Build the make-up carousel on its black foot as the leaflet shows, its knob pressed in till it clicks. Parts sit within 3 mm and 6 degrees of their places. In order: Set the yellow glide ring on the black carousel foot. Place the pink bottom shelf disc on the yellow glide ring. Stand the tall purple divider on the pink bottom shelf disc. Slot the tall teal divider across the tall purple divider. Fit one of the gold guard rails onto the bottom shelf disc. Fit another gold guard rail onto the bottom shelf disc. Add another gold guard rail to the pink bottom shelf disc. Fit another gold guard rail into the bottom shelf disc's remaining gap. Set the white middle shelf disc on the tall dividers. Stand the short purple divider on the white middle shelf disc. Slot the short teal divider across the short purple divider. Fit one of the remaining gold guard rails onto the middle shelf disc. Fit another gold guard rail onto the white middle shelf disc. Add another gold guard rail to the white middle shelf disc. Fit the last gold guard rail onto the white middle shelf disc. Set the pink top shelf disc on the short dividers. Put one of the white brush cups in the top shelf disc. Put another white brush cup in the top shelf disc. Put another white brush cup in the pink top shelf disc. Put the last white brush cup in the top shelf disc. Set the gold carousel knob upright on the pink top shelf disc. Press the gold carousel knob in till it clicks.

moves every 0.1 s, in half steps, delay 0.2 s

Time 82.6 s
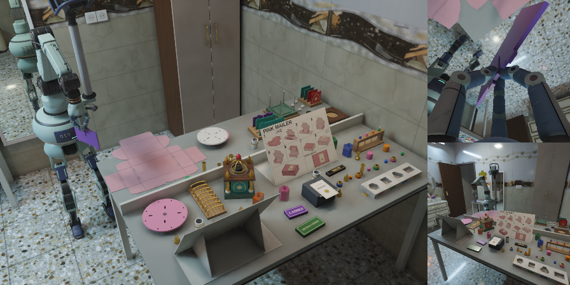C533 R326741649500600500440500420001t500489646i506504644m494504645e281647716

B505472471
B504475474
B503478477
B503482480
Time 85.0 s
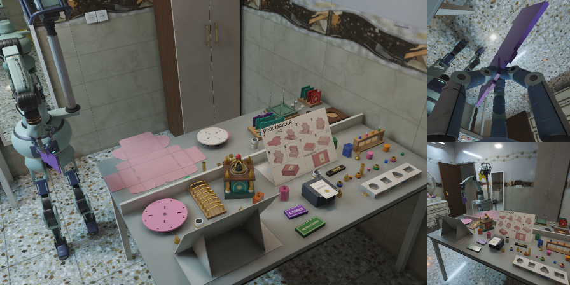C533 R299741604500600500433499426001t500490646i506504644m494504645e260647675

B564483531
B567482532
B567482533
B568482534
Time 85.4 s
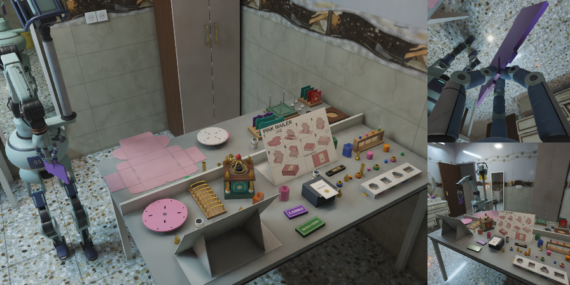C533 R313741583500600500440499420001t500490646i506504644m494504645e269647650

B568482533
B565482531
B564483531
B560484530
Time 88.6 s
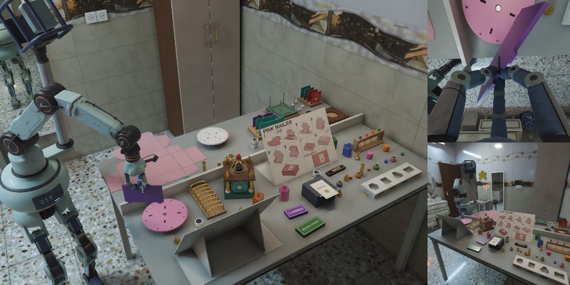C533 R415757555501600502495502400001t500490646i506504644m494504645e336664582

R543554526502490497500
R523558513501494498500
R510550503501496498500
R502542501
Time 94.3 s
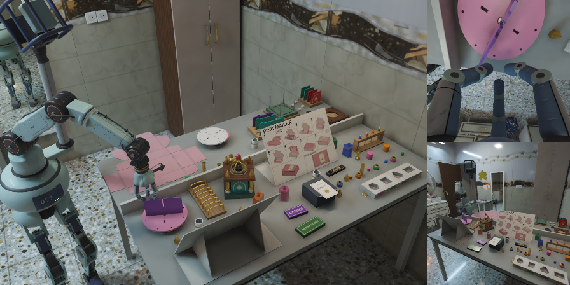C533 R416772554502600501512500401021t500481647i516509647m484509647e342672581

R393506438501490503500
R398510441499490502500
R408512447499490502500
R417512451499492502500
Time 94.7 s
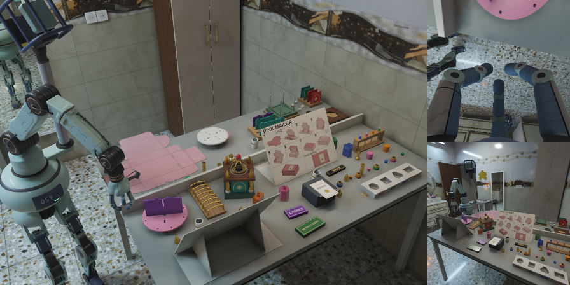C533 R393772540501600501520500402021t500481647i516509646m484509647e329662575

R433508460499494502500
R441508467499494502500
R453506474
R466504479499498502500
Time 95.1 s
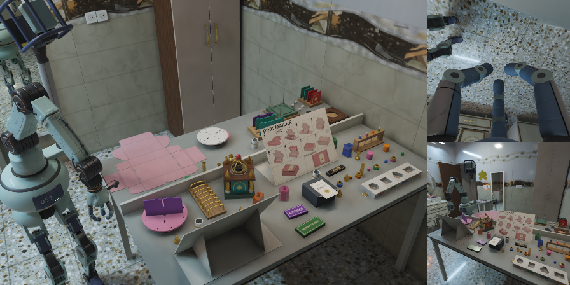C533 R375774529501600500526500403021t500481647i516509646m484509647e321658571

R482502488
hold
hold
hold
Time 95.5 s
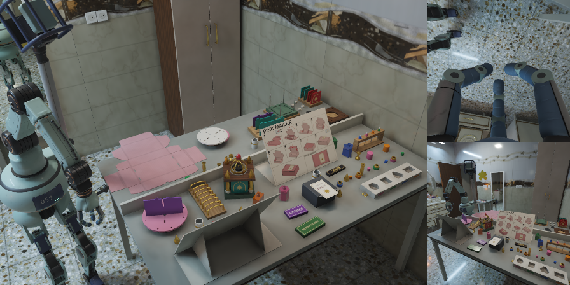C533 R367775524500600500528500404021t500481647i516509646m484509647e318657569

B498501502
B491503506
B480506513
B469508520
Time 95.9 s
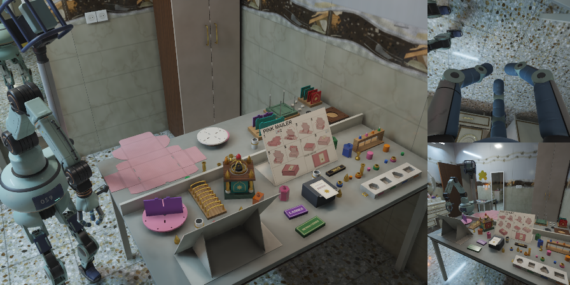C533 R367775525500600500528500404021t500481647i516509646m484509647e318657569

R496496507 B460511526
B452513532
B447514536
B441516539
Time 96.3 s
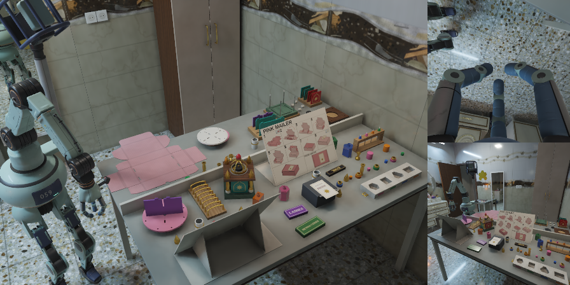C533 R365776541500600500534500406021t500481647i516509646m484509647e313657583

B437517542
B436517543
B436516543
B438516541
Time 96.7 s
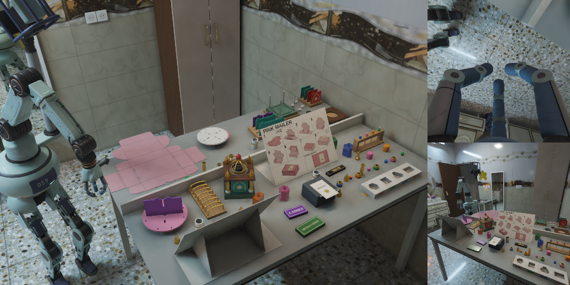C533 R358775575500600500544500410021t500481647i516509646m484509647e302657610

B443515538
B449513534
B455512530
B463510526
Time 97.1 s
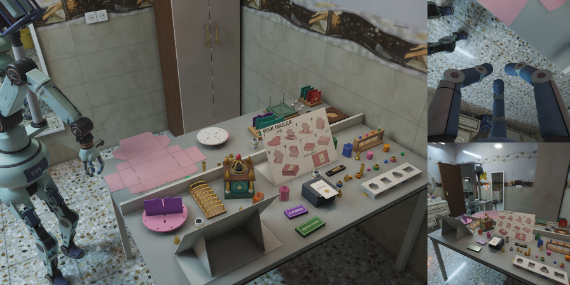C533 R346775610500600499556499417021t500481647i516509646m484509647e286657637

B473508519
B483505512
B493502505
B500502504
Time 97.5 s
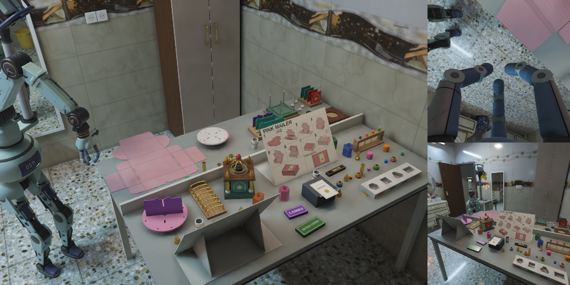C533 R337775630500600499562499422021t500481647i516509646m484509647e275657653

B503506509
B504511517
B504516526
B505519533
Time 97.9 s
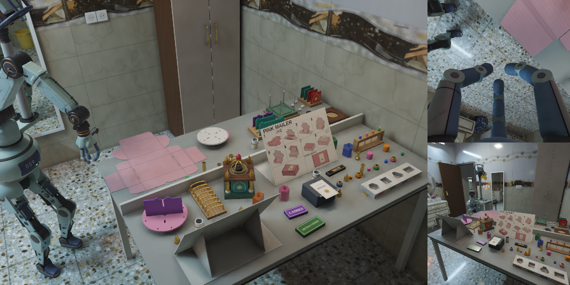C533 R337775634500600500564500423021t500481647i516509646m484509647e275657656

B507523539
B508526545
B509530551
B510533555
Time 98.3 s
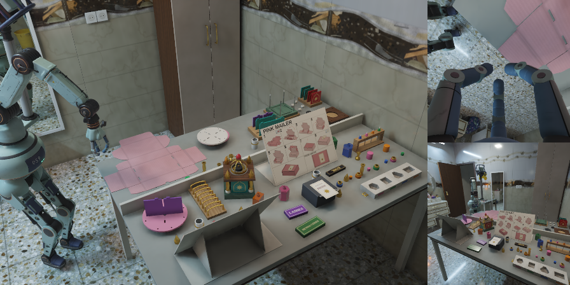C533 R346775652500600500571500429021t500481647i516509646m484509647e281657668

B510535558
B511537562
B511537564
B511537563
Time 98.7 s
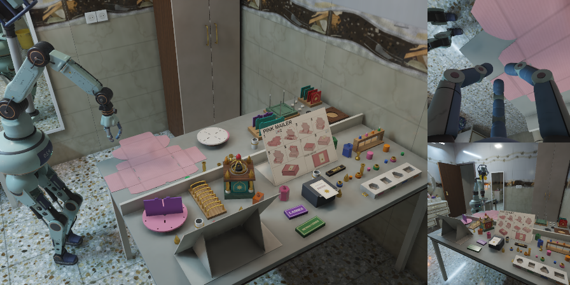C533 R356775686500600500581500442021t500481647i516509646m484509647e290657690

B511538564
B511537563
B510536561
B510534557
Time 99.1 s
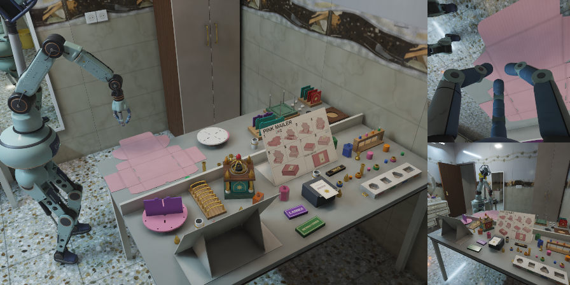C533 R362775727500600500591500459021t500481647i516509646m484509647e296657718

B509532554
B509529549
B508526545
B507522539
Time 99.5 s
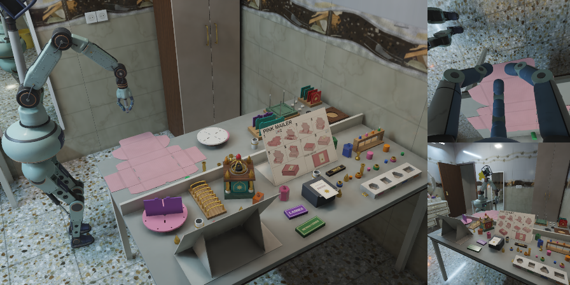C533 R359775764500600499597500476021t500481647i516509646m484509647e296657744

B506518532
B505514524
B503510516
B502505508
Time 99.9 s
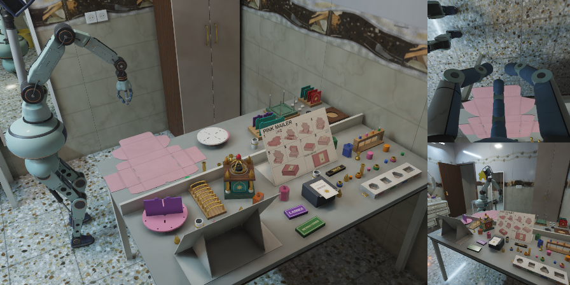C533 R354775789500600499599500488021t500481647i516509646m484509647e293657762

hold
hold
hold
hold
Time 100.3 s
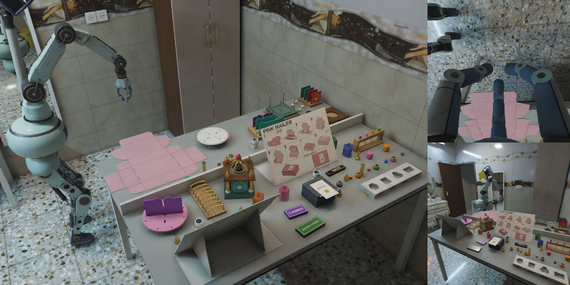C533 R352775796500600500600500491021t500481647i516509646m484509647e292657766

hold
B501500500
B504501498
B509503496
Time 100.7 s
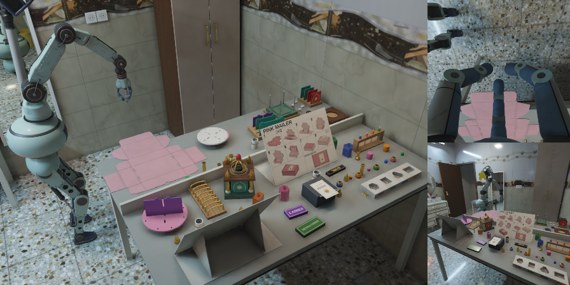C533 R352775795500600500600500491021t500481647i516509646m484509647e293657766

B514505494
B519506492
B524507490
B529508488
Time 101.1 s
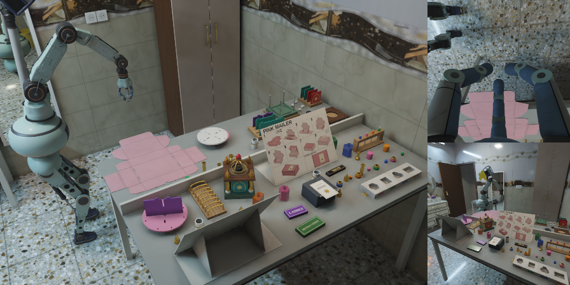C533 R355775796501600500599499490021t500481647i516509646m484509647e296657768

B533510486
B538511484
B542512482
B546513480
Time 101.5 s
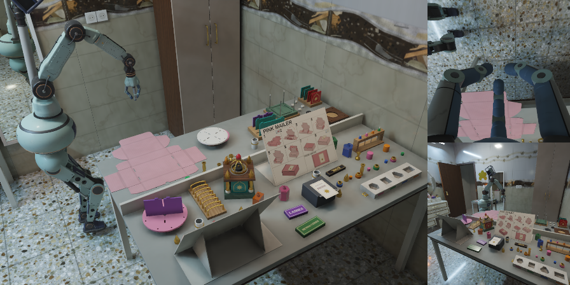C533 R367775800500600500599499486021t500481647i516509646m484509647e306657774

B549514479
B553515478
B557517476
B560517475
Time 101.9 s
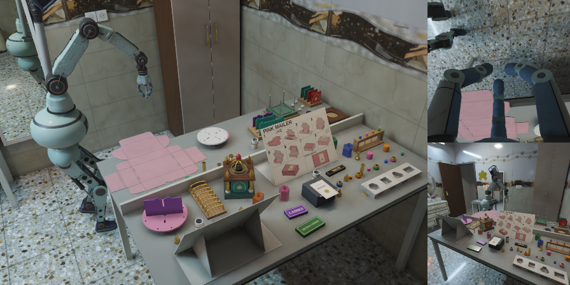C533 R386775806500600500598500481021t500481647i516509646m484509647e324657783

B562517474
B565518472
B567519471
B567519472
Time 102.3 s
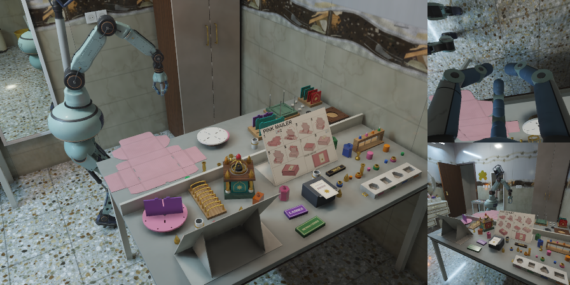C533 R412775812500600500596500473021t500481647i516509646m484509647e348657794

B568519471
B569519471
B571520470
B571520470
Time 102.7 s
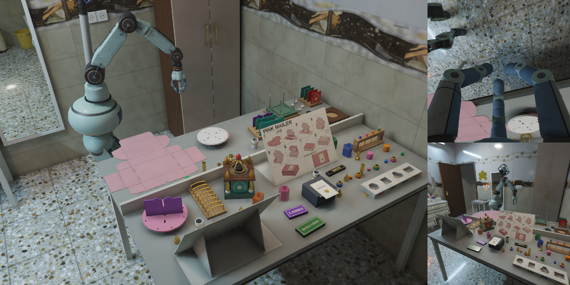C533 R441775817500600500594500465021t500481647i516509646m484509647e376657804

B570519470
B570519470
B570520470
B569519471
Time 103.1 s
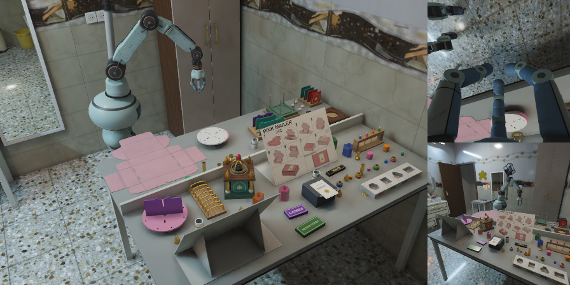C533 R473775818500600500590500456021t500481647i516509646m484509647e407657812

B567519472
B564518473
B562518473
B560517474
